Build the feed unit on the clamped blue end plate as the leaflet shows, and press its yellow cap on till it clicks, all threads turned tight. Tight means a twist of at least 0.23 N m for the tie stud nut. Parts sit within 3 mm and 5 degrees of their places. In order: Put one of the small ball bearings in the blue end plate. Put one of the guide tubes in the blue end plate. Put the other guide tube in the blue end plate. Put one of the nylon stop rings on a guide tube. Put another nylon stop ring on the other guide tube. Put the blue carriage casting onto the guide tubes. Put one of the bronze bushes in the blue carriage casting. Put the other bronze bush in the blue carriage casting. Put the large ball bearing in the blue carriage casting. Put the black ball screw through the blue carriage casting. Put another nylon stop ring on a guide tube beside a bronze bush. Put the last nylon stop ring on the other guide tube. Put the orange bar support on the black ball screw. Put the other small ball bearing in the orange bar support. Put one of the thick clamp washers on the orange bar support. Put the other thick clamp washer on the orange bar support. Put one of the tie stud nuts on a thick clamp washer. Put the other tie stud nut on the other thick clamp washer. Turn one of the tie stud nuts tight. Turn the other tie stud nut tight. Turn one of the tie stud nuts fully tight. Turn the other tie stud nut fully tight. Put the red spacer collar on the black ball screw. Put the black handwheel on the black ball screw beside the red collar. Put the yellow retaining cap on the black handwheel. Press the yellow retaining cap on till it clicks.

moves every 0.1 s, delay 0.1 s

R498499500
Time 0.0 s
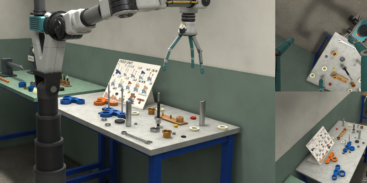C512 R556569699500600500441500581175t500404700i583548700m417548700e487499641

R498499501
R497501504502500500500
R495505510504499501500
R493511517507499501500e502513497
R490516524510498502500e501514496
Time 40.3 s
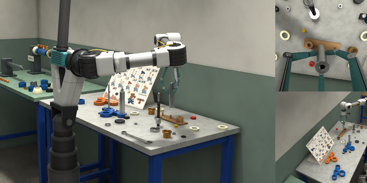C512 R548620817500600500472500596023t500483698i516510699m485509698e543556725

R436475531e492484536
R437476531e491485536
R437475532e488484540
R437475532e486483540
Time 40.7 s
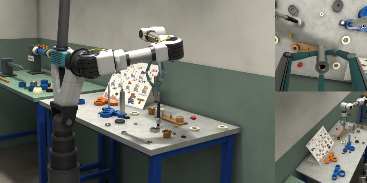C512 R527612827500600500472500596023t500483698i516510699m485509698e541551737

R437474532e483482542
R437475531e480482543
R437475532e477482544
R437475531e474481543
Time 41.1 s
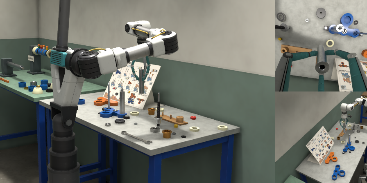C512 R506605838500600500472500596023t500483698i516510699m485509698e535544752

R436475531500499500500e471483544
R437475531e468483543
R438475532e464483544
R438476531e462483541
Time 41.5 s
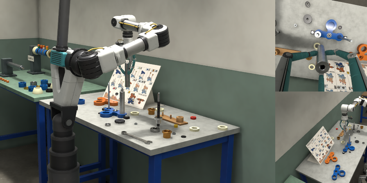C512 R488598847500600500471500596023t500483698i516510699m485509698e525538767

R440479529e462488539
R449485525e467491531
R462493519e475496523
R476498512e485498513
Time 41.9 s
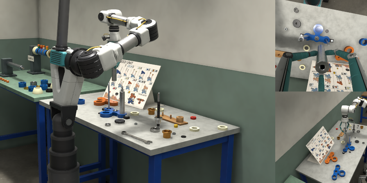C512 R466591858500600500471501596023t500483698i516510699m485509698e512533781

R487499505
hold
hold
hold
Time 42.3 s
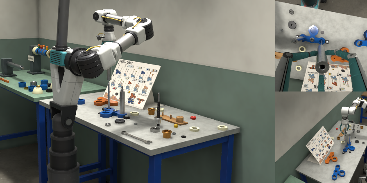C512 R460591861500600500471500596023t500483698i516510699m485509698e508532784

Rt500523492i466481484m533482484
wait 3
R499498499
hold
hold
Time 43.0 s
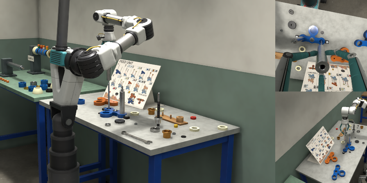C512 R460591861500600500471500596023t500483698i516510699m486509698e508532784

hold
R498502501
R497508501
R497514501
R498519500
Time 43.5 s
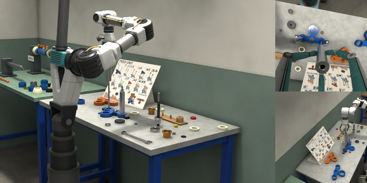C512 R460594862500600500471500596023t500483698i516510699m486509698e508533785

R499528499
R499537498
R499545498e510524502
R499549498e509523501
